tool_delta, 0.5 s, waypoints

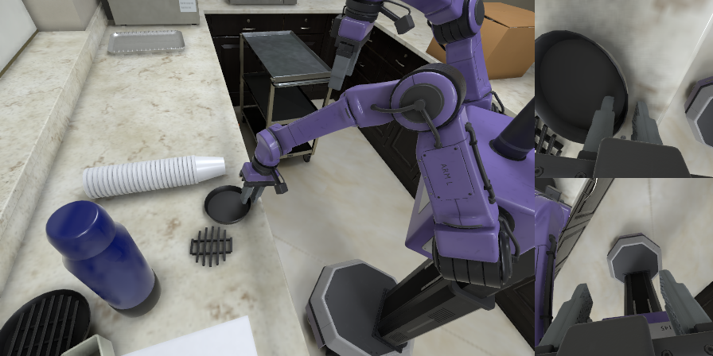R 191 274 581, -2 100 0, 48 1 88, 77. L -12 615 478, -28 96 -10, 89 29 35, 23. Camera 636, 5 74 67, 100 -7 0

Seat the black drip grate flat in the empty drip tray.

R544439601511521465500 L473459469491515505500
